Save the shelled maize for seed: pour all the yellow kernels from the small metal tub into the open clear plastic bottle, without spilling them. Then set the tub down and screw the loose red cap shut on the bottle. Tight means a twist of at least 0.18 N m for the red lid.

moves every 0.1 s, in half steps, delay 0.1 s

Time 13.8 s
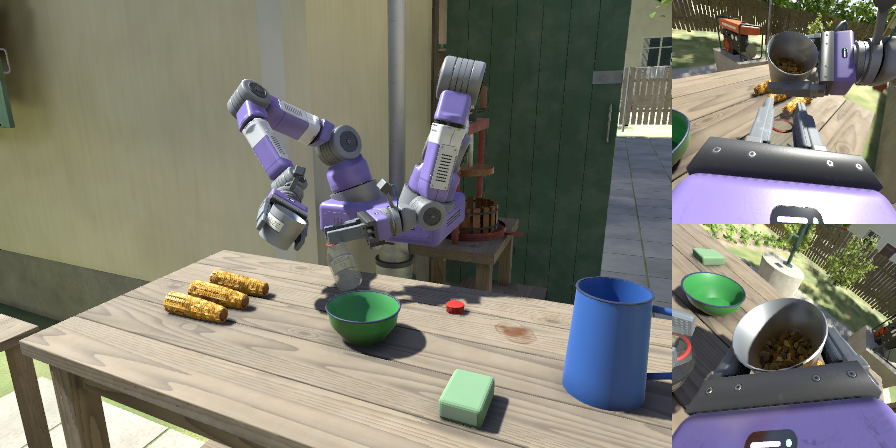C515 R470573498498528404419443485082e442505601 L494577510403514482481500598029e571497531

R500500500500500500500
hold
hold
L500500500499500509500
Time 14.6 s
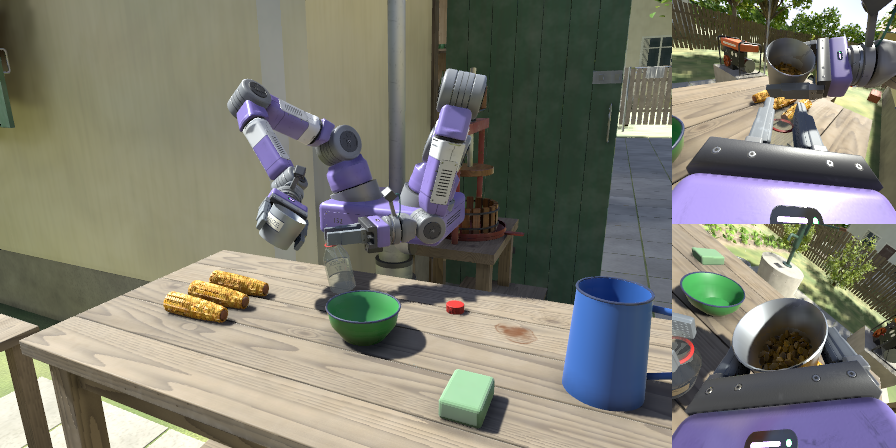C515 R470573498498528404419443485082e442506601 L494577509402495481481500598029e571508525

L501502502496500527500
L501502502497500516500
L500504500
hold
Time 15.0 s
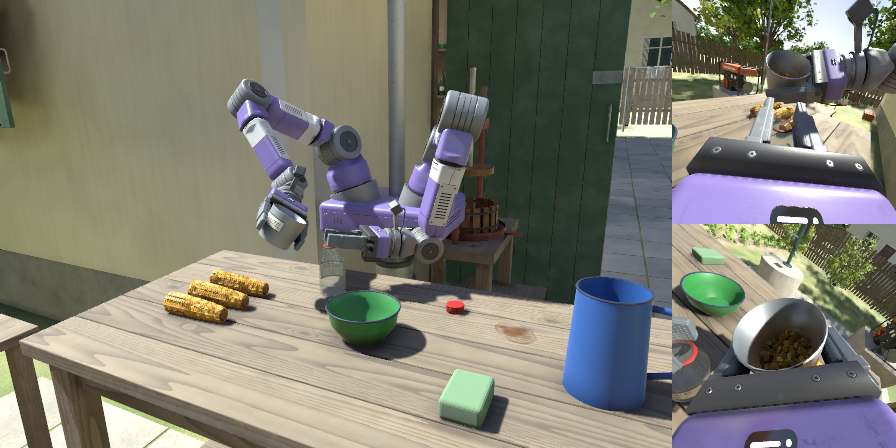C515 R470573498498528404419443485082e442505601 L494578510403483482481500598029e570516522

hold
hold
L500502500500500500510
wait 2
L500500500
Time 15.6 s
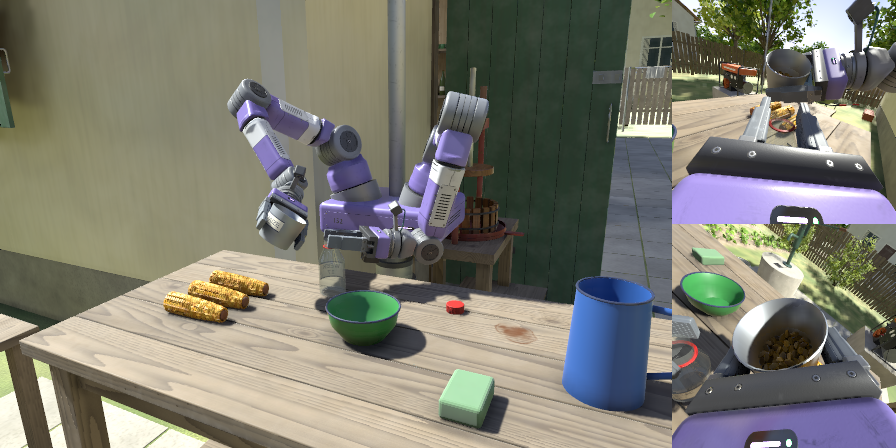C515 R470573498498528404419443485082e442506601 L494578510403483482481500598039e570516522

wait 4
L502498499
L506496500
L507496502
L507498502
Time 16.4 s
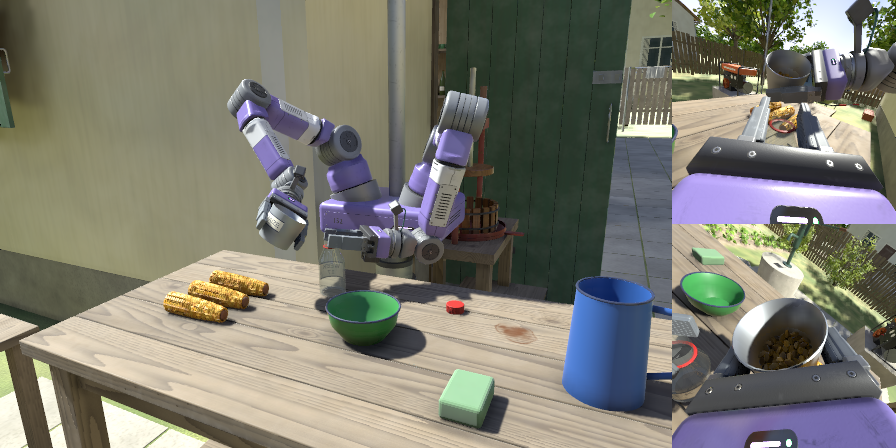C515 R470573498498528404419443485082e442506601 L494578510403483482481500598039e571515522

L504498501
hold
hold
hold
